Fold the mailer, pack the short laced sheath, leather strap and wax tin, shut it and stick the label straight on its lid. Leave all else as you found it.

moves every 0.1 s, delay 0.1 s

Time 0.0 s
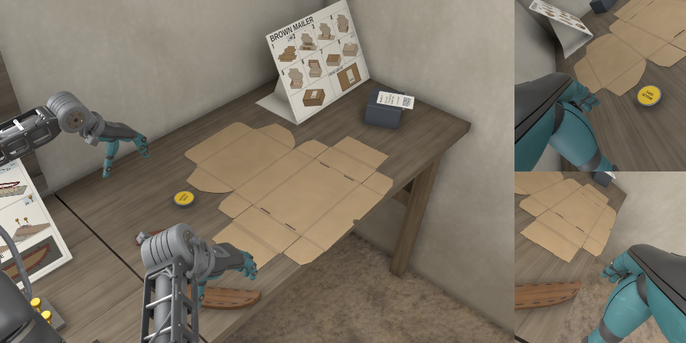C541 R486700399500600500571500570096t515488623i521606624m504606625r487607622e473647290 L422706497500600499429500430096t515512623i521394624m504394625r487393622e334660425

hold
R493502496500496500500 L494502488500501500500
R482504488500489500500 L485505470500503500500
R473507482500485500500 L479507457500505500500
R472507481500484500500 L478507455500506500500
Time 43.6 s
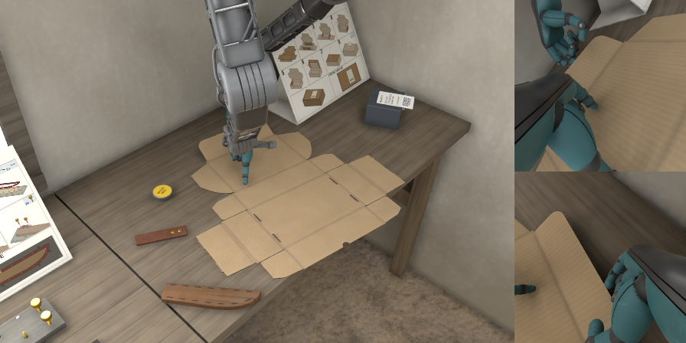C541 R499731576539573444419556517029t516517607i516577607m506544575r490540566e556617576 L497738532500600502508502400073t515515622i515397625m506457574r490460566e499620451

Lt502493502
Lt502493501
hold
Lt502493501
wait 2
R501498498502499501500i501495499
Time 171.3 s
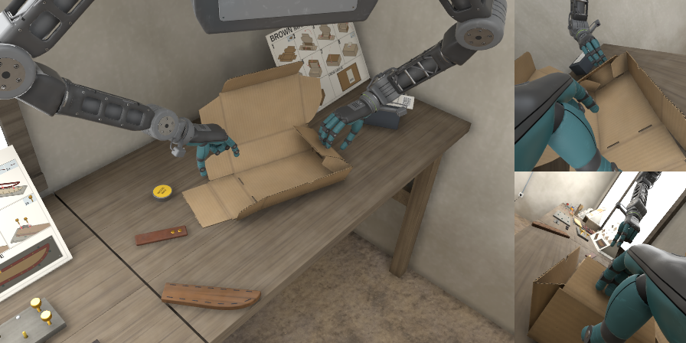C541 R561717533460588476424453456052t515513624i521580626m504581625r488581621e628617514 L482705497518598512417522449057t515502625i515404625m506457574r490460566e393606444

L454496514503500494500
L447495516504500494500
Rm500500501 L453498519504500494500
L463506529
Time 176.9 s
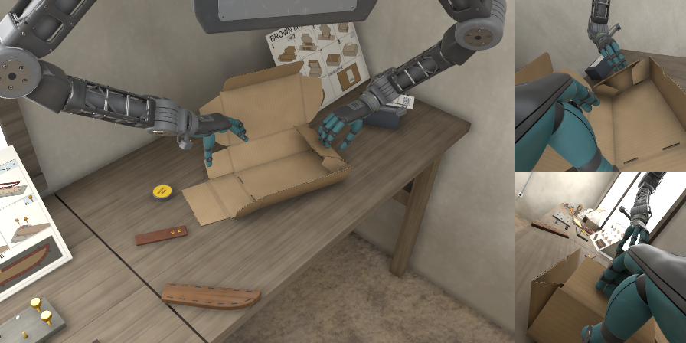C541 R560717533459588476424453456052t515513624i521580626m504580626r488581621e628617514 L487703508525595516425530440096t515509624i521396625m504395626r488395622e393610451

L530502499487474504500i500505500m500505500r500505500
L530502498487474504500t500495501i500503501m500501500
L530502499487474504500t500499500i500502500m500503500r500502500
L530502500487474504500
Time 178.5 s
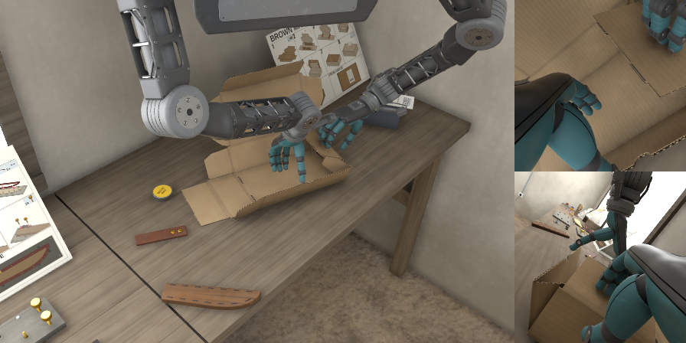C541 R561717533460588476424453456052t515513624i521580626m504580625r488581621e628617514 L530723506512595470541468415087t516504624i521402625m504402625r488401622e465634449

L497525504495500498500e495508523
L498514503492500496500e493506519
Rm500500501 L498506504490500495500t500496501i500504500m500504500r500504500e494505514
L497504503490501496500t500486502i500506501m500503500r500507500e497503510
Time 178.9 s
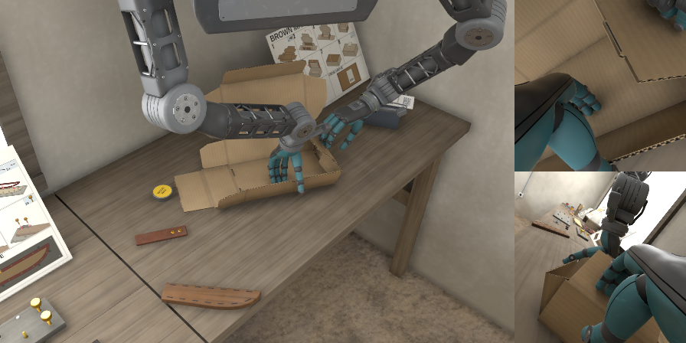C541 R561717533460588476424453456052t515513624i521580626m504580625r488581621e628617514 L529732508516591462540459418087t515505624i520404625m504403625r488401622e463638459

L498504501490501496500t501471501i501513502m500506500
L498504501489501496500t503463498i501517501m500508500
L498504500489501496500t504466496i501519500m500509500r500503500e497503513
Rm500502501 L497502505492501497500t504469494i500513499m500507500e497503513
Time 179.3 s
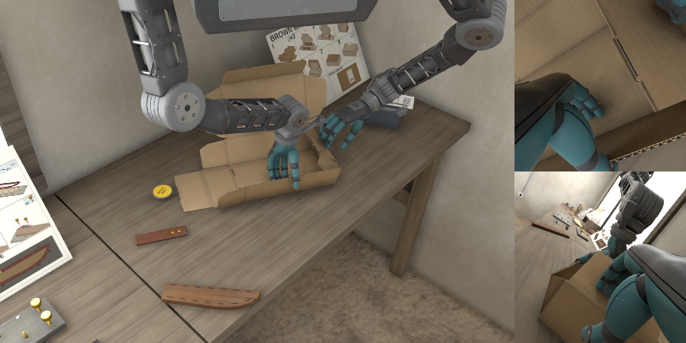C541 R561717533460588476424453456051t515513624i521580626m504579625r488581621e628617514 L529732508520584450537446424054t513485625i521420627m504412625r488408622e462639462

L495502508494500499500t503512500i500490499m501500500r500504500e499502510
L499500504495500499500t502532501i500483499m500494500r499500500
Rm500504501 L499500502495501498500t502536500r500499500
Lt500515499i501490500m500492501
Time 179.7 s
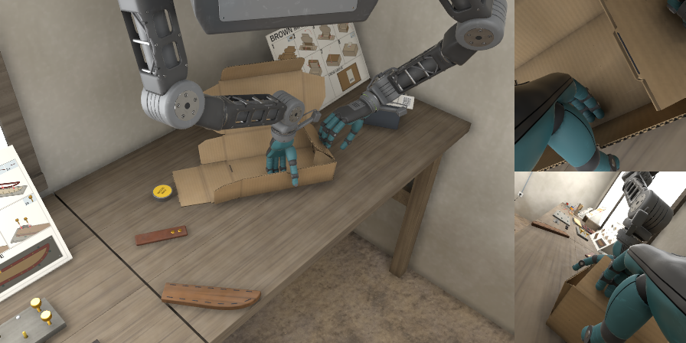C541 R561717534460588476423453456051t515513624i521580626m504578625r488581621e628617514 L528732510522580443535440428062t516493625i520418625m504415625r487410621e461640466

Rm501504500 L498501501t499500500i501490500
R499500500m501505500 L499500500t499494501i501489500m500492501
Li501488499m500491500
Lt500497500i501487499
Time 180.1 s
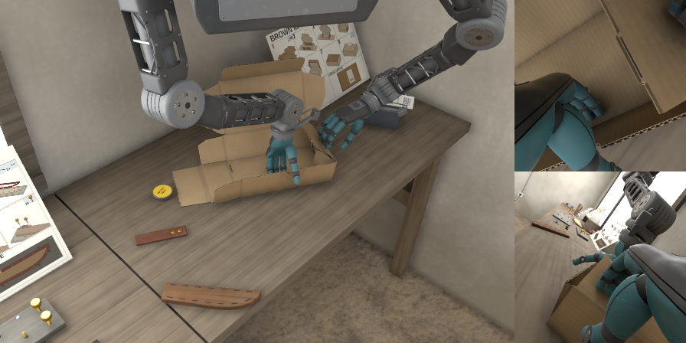C541 R561717533460588476423453456052t515513624i521580626m505580625r488581621e628617514 L528731510522578442534438429070t515499624i520416626m504412626r488410621e461640467

Li501487499m500492500
Rm499503501 Li501486499m500492500
Li502486498
R499501501 L497504503498500499500i502485498
R498501502501501500500 L495506506496500499500i502484498m500493500e497502512
R495501503501502500500 Li502483498e496502511
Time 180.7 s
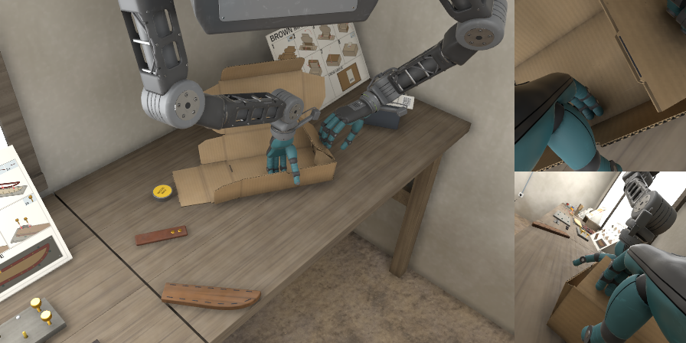C541 R561717533460588476424453456052t515513624i521580626m504581625r488581621e628617514 L528731510523577441534437430069t515496624i521414626m504411625r488410621e461640467

R494501504500504500500 Li502481497m500490500
R492501504500505500500 Li502479497
R492501504500505500500 Li502478497m500489501
R491500505500505500500 L496505502i502478497m500488501
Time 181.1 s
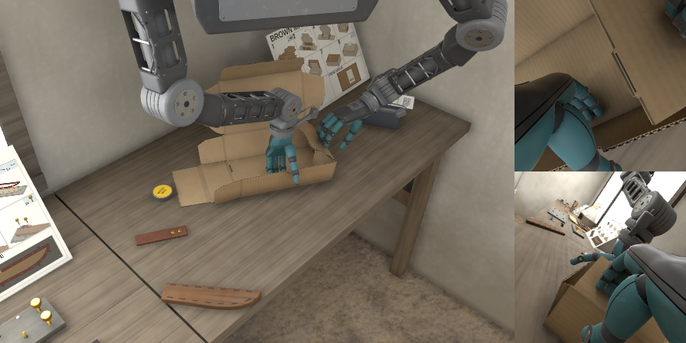C541 R560718534458588478422453459052t515513624i521580626m504581625r488581621e628618513 L528731511523576439534435432067t515496624i521416625m504413625r488410621e460640470

R492500504500504500500 Li502477496
R494501503501503500500 Li502476496m500487500
Rm499503502 Li503475495
Li503474495m500486500
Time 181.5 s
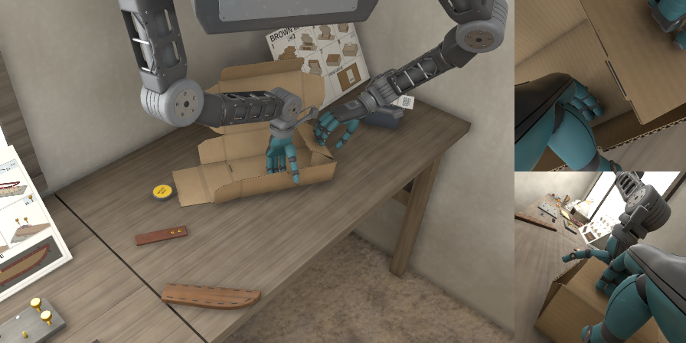C541 R557717535457588481420453464052t515513624i521580626m504581625r488581621e628618512 L528731511523576439534435432068t515496624i521415625m504412625r488410621e460640470

Li503474495
Li502473495
Rm499502500 Lm500486500
Rm499501500 Li502472495
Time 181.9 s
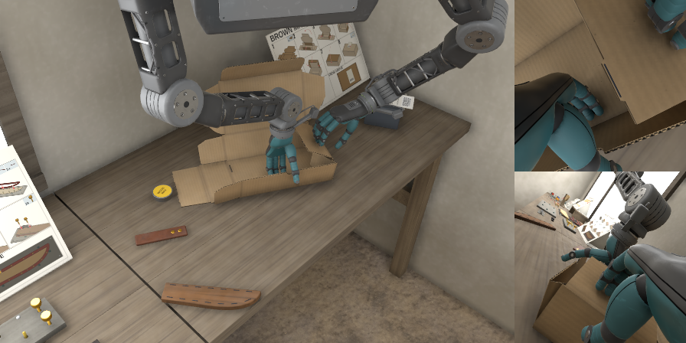C541 R557717535457588481420453464053t515513624i521580626m504582626r488581621e628618512 L528731510523576439534435432069t515496624i521414625m504412625r488410621e460640470

R497500503500501500500t500503500i500498500m500498499r500498500 Li503472494m500486500
R495499504499504502500t500509499i500495499m500496499 L496507503i503472494
R493499505499507503500t501517498i500490499m500494499 L495508503i503471494m501486500
R493499505499508503500t500498500i500501500m500499500
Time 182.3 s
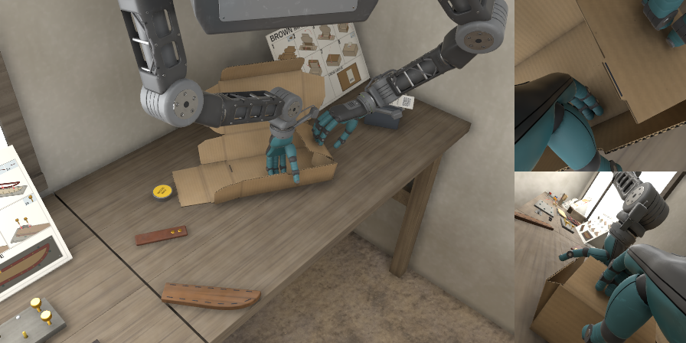C541 R556717536455587481419451466047t515517624i521578625m504579625r488580621e628618511 L528731510523576439534435432069t515496624i521413625m504411625r488410621e460640469

R492498505499508503500m500502501 L495509503i503470493
R492498505499508504500 Li503469492
R493499503499506503500i500504500m500503501 L496501502i503468492
L496484502i503467491
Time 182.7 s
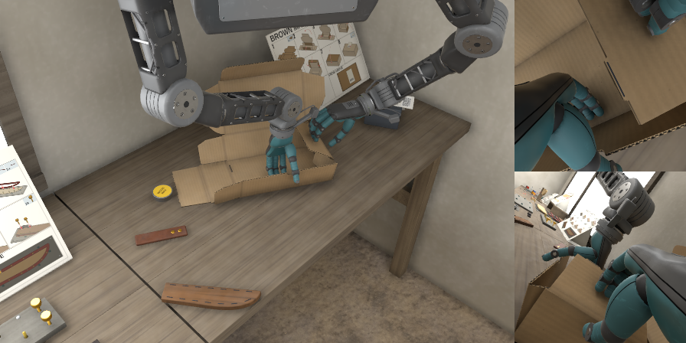C541 R553716538448584486419446477047t515516624i521578625m504578625r488579621e627620508 L528731511523576440534436431069t515496624i521415626m504411625r488410621e460640470

L496466501t500510500i503462486m500479497r500490500
R499500501i500499500 L498454499t500511500i500485494m500494499
L500452500500503499500i498512506m499503500r500491500
L498458504503510498500i497522511m499508501e487500498
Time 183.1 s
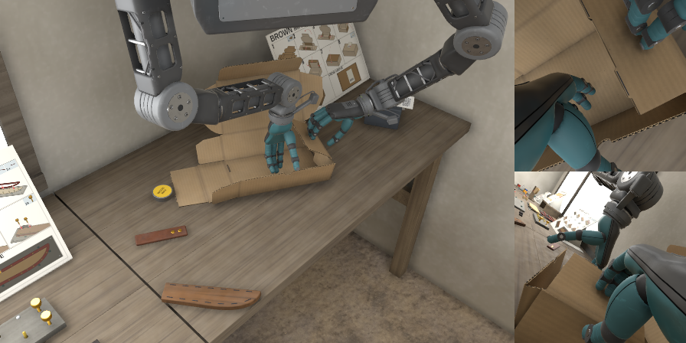C541 R552716538447584487419445479050t515515624i521580625m504580625r488579621e627620508 L527718511523576440534436431096t515505624i524375614m505390624r488402622e458640465

L496466508506516496500i498518508m500506501e482501505
L495475512509522495500i499509503e478502509
Rm500499500 L495479514510525494500e476502512
L494481514510526494500
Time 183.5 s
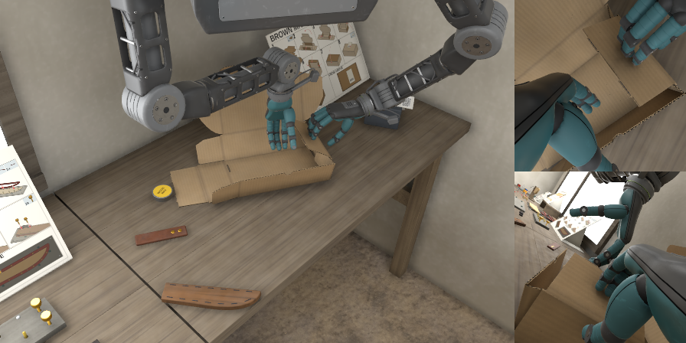C541 R552716538447584487419445479050t515515624i521579625m504580625r488579621e627620508 L526703515514581443514441420094t515507624i521398625m504398625r488398622e450640466

L493481514511526494500
Rm501499500 L494481513511526494500
L494481513511526494500
L494481514511526494500
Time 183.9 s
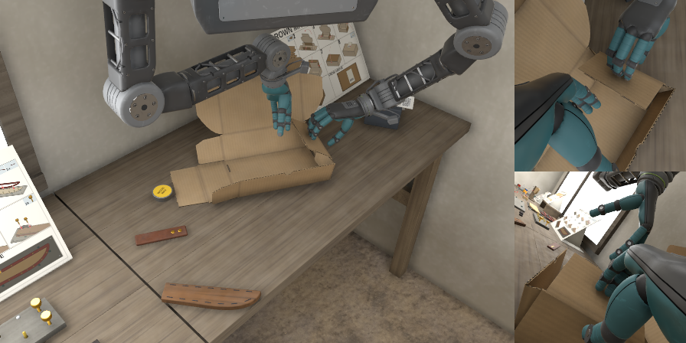C541 R552716538447584487419445479050t515515624i521579625m504580625r488579621e627620508 L522695521501589454476456414094t515507624i521399625m504399625r488398622e439640472

Rm500498500 L493482513511526494500
L493482513511525494500
L493482513510525494500
L493481513510526494500
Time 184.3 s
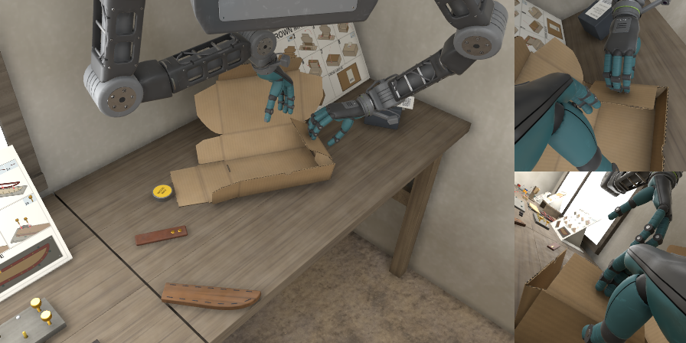C541 R552716538447584487419445479049t515515624i521579625m504579625r488579621e627620508 L519687528494596471440474424093t515507624i521399625m504399625r488398622e428638479

L492481514511526494500
L492482514511526494500e472485524
L492482515510524494500e474484525
L491481518509521495500
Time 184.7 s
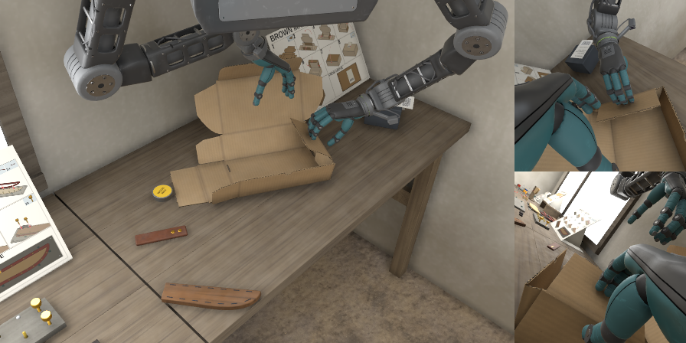C541 R552716538447584487419445479049t515515624i521579625m504579625r488579621e627620508 L516678535495599490413491451093t515507624i521399625m504399625r488398622e416633489

L490480525506516496500
Rm499499500 L488477537503508498500
L486476545
L486476546
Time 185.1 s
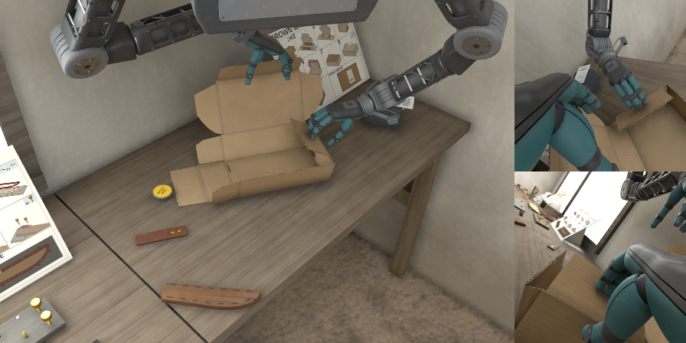C541 R552716538447584487419445479049t515515624i521579625m504579625r488579621e627620508 L512669547500600501404500472093t515507624i521399625m504399625r488398622e409627500

L486482547
L486496548
Rm500499500 L486509547
L486518546
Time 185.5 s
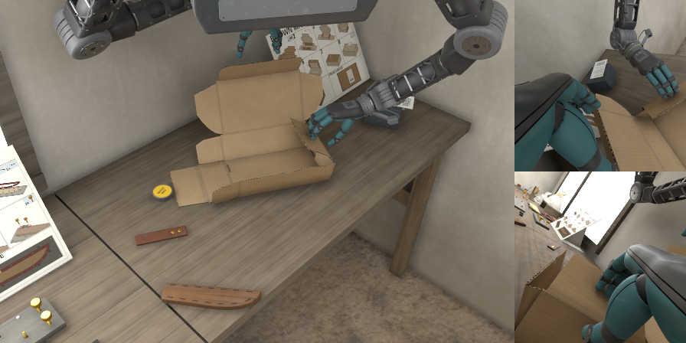C541 R552716538447584487419445479049t515515624i521579625m504579625r488579621e627620508 L506663567500600500404500472093t515507624i521399625m504399625r488398622e409622511

L489525538499500499500
L493534523497500499500
Rm501500500 L497540510497500499500
L498540505498500499500
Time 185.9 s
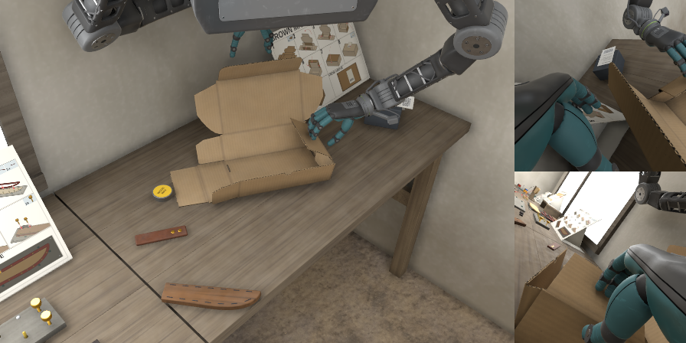C541 R552716538447584487419445479049t515515624i521579625m504578625r488579621e627620508 L501673583501600498404500472093t515507624i521399625m504399625r488398622e413621517

L498537503
L500533501
L500525500500500500500
L500512500
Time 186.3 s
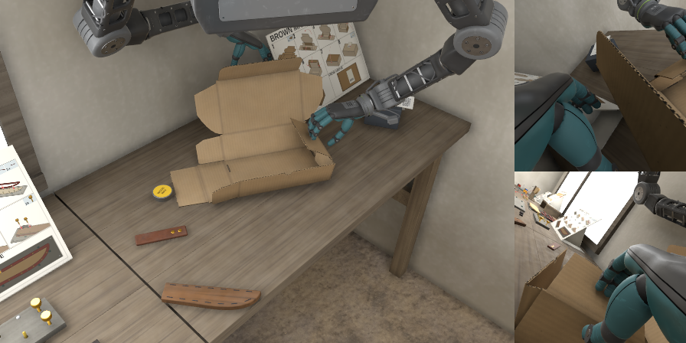C541 R552716538447584487419446479049t515515624i521579625m504578625r488579621e627620508 L501690585501600496404500472093t515507624i521399625m504399625r488398622e418624517

Ri500500501m500500501
hold
L499500499
Rm499500500
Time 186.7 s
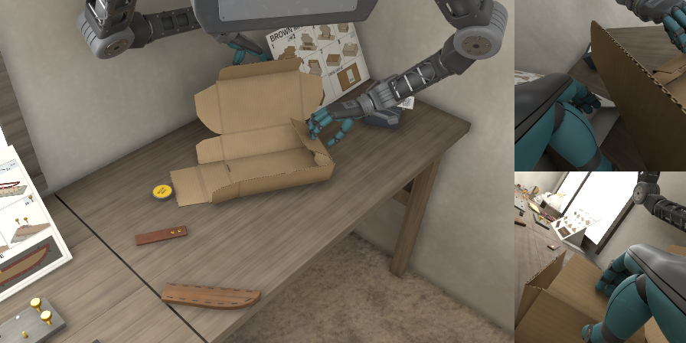C541 R552716538447584486419445479049t515515624i521579626m505578626r488579621e626620508 L501693585502600495404500472093t515507624i521399625m504399625r488398622e419625517

L500500499
Ri500500499 L501497491
Rm500501499 L503494480
L503493474
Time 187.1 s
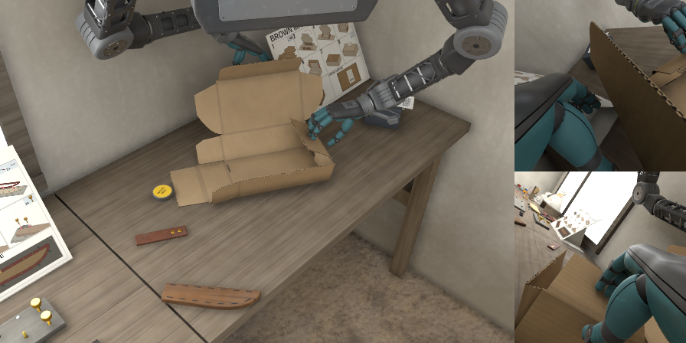C541 R552716538447584486419445479049t515515624i521579626m504578626r488579621e626620508 L501692583502600495404500472093t515507624i521399625m504399625r488398622e418625515

Rm500501500 L503493474
L505494474
L507494475
L507495475
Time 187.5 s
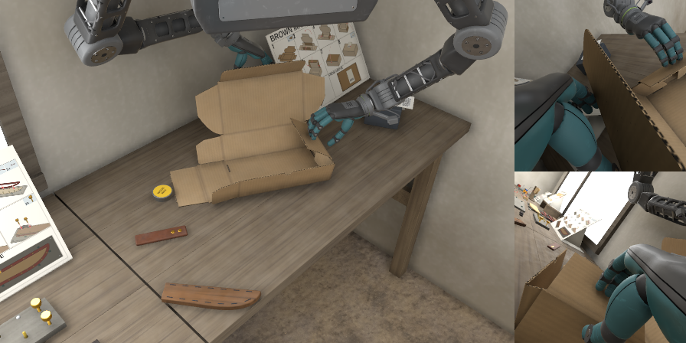C541 R552716538447584486419445479049t515515624i521579625m504579625r488579621e626620508 L503689572502600496404500472094t515507624i521399625m504399625r488398622e414626509

L507495475
L507496475
L507496476
Rm501500500 L507498477
